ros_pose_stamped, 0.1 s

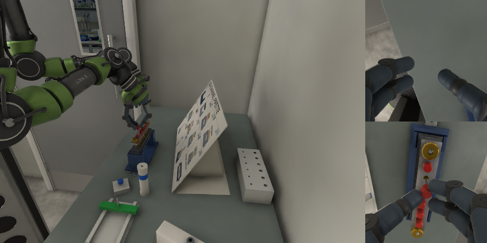R 336 -129 162, 1 2 -100, -85 53 0, 5, tips 0 -12 145, 12 11 146, -12 9 146. L 465 109 119, 11 13 -99, 37 -93 -8, 26, tips 0 22 145, 12 -21 147, -12 -21 147. Base. Camera 68 -754 533, 53 70 -47, 80 -60 2
right_pose: {position: {x: 0.3363, y: -0.1292, z: 0.1615}, orientation: {x: -0.486, y: 0.874, z: 0.005, w: 0.009}}
right_gripper: {position: 0.0049}
right_thumb: {thumb_x: 0.0000, thumb_y: -0.0122, thumb_z: 0.1451}
right_index: {index_x: 0.0115, index_y: 0.0109, index_z: 0.1464}
right_middle: {middle_x: -0.0115, middle_y: 0.0087, middle_z: 0.1456}
left_pose: {position: {x: 0.4646, y: 0.1093, z: 0.1194}, orientation: {x: -0.979, y: -0.186, z: -0.064, w: 0.052}}
left_gripper: {position: 0.0262}
left_thumb: {thumb_x: 0.0000, thumb_y: 0.0220, thumb_z: 0.1451}
left_index: {index_x: 0.0115, index_y: -0.0214, index_z: 0.1469}
left_middle: {middle_x: -0.0115, middle_y: -0.0212, middle_z: 0.1467}
base: {forward: 0.0000, left: 0.0000, turn_left: 0.000}

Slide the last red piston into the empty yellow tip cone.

right_pose: {position: {x: 0.3362, y: -0.1299, z: 0.1560}, orientation: {x: -0.486, y: 0.874, z: 0.007, w: 0.011}}
right_gripper: {position: 0.0019}
right_thumb: {thumb_x: 0.0000, thumb_y: -0.0108, thumb_z: 0.1438}
right_index: {index_x: 0.0115, index_y: 0.0078, index_z: 0.1452}
right_middle: {middle_x: -0.0115, middle_y: 0.0086, middle_z: 0.1456}
left_pose: {position: {x: 0.4645, y: 0.1091, z: 0.1195}, orientation: {x: -0.979, y: -0.186, z: -0.064, w: 0.052}}
left_gripper: {position: 0.0260}
left_thumb: {thumb_x: 0.0000, thumb_y: 0.0218, thumb_z: 0.1451}
left_index: {index_x: 0.0115, index_y: -0.0213, index_z: 0.1470}
left_middle: {middle_x: -0.0115, middle_y: -0.0218, middle_z: 0.1469}
base: {forward: -0.0001, left: 0.0001, turn_left: 0.000}
